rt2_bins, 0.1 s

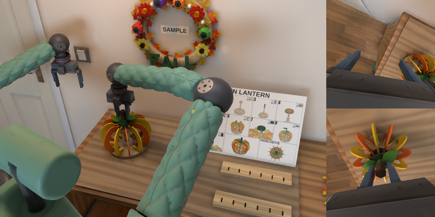R 651 260 195, -1 0 -100, 30 -96 0, 36. L 639 574 265, 0 0 -100, 42 -91 0, 110. Camera -173 -580 1022, 66 49 -57, 57 -82 -5

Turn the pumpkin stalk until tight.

0 129 128 128 128 128 173 172 128 128 128 128 128 128 0
